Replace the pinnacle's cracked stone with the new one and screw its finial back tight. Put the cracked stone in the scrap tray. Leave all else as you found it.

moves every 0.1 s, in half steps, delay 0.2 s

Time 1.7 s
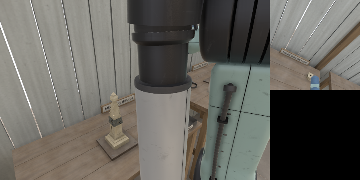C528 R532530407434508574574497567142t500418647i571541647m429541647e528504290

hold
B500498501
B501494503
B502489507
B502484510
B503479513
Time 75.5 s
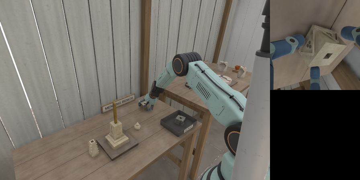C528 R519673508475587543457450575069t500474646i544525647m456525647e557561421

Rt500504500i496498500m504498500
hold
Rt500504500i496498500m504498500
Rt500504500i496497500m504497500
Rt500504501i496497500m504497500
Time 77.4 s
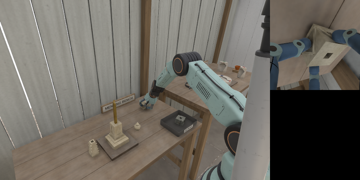C528 R519671508475587543457450575044t500485645i533517646m467517647e557560420

R472430444
R466434435498498499500m529487488
R463436430498498499500
R464438428498496499500
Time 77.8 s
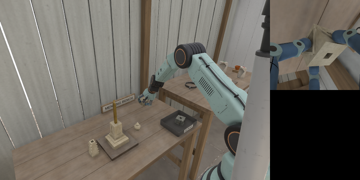C528 R515658500475587543456450575044t500485645i533518646m467517647e556547413

R464436428
R464434428498496499500i471487488m529487487
R465434430498496499500
R465434430498496499500
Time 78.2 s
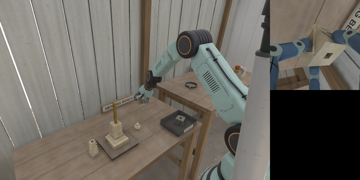C528 R508645484474587542455451574044t500485645i533518646m467517647e554533401

R465434430498496499500
R465434430498496499500
R465434430498496499500
R465434430498496499500
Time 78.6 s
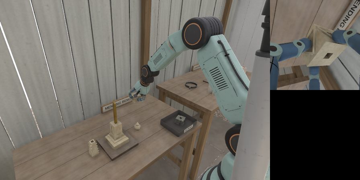C528 R499628467473588540452452573044t500485645i533518646m467517646e556519385

R465434430498496499500t500516491i471488488m530488487
R465434430498496499500
R465436430498496499500
R462436427498496499500
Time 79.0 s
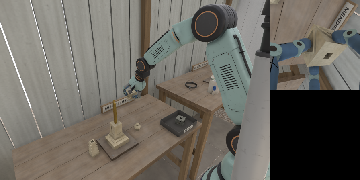C528 R493616453472588538450453573044t500485645i533518646m467517646e558513375

R463438425501496498500
R461442425501496498500t500515492i470489488
R461448425
R461456425498498499500
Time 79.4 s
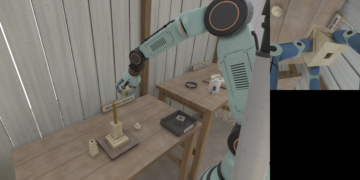C528 R485602437472589537447454571044t500485645i533518646m468518646e562507365

R462466427
R470486444500498500500
R481506464
R491514481
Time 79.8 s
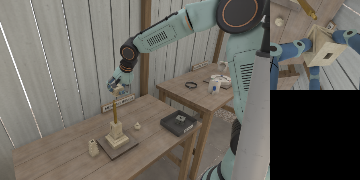C528 R477593420473589537446454571044t500485645i533518646m468518646e564505358

hold
hold
hold
R501510502499498502500t500514493i469489488m531488487
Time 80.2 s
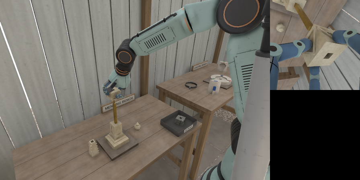C528 R474594415472589536446454570044t500485645i533518646m468518646e563505358

R501522504501496504500
R501528504
R502528501
R500528500
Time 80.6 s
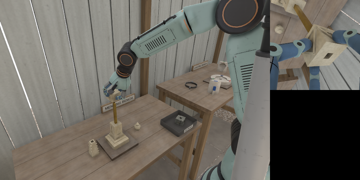C528 R474598416470588536445453569044t500485645i533518646m468518646e563505358

R500528500
R502528501
R502532499
R501544498
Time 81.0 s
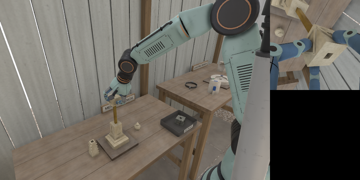C528 R474605416470588536445453569044t500485645i533518646m468518646e560507360

R501556498
R500562500t500513494i468490487m531489487
R501566498
R501566498
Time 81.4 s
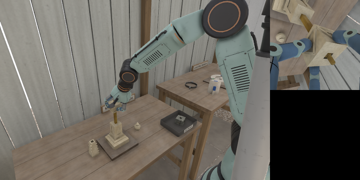C528 R474615416470588536445453569044t500485645i533518646m468518646e556509362

R501562498i469490488
R501552498
R500540500
R502530501
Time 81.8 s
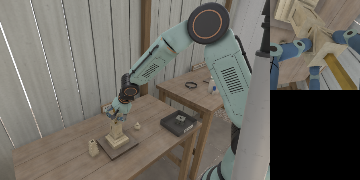C528 R474629416470589536445453569044t500485645i533519646m467518646e549513366

R501520498
R501508498
hold
hold
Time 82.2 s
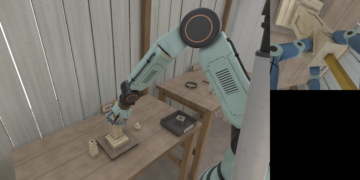C528 R474635415470588536445453569044t500486645i533519646m467518646e545516368

Rt500511495m531489487
Rt500495499i493499498m508498497
Rt500493497i510506500m490506500
Rt500493497i511507500m488507500
Rt500490500i512507501m487508501
R499500502t500493503i505503500m494504500
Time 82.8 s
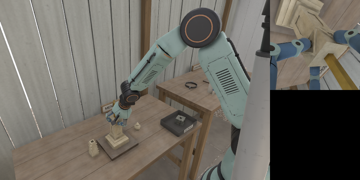C528 R474635415470588536445453569049t500482643i535520646m466519646e545516368

Rt500495504i499499500m501500500
Ri496497500m504498500
hold
Rm503498500
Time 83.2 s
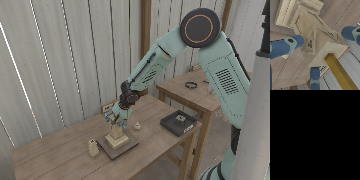C528 R474635415470588536445453569071t500473645i544526647m455526647e545516368

hold
hold
R510498488
R520494474
R530492459
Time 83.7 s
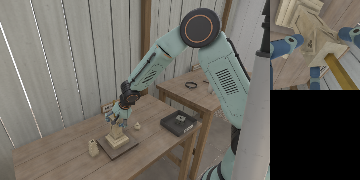C528 R474635415470588536445453569065t500472646i541524647m459523647e545516368

R534496443
R520506435
R498520433
R465532440
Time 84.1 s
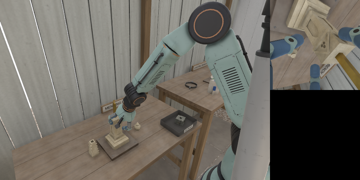C528 R480634405469588536445453569065t500472646i541523647m459523647e550512362

R435536449502502501500
R419536463505502504500
R411536477507500504500
R407536493507500504500
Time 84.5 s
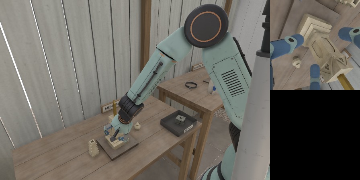C528 R473640394470588536446453569065t500472646i541523647m459523647e542515360

R407538506507500506500
R420546519507500506500
R438552529505500505500
R462546525503500503500
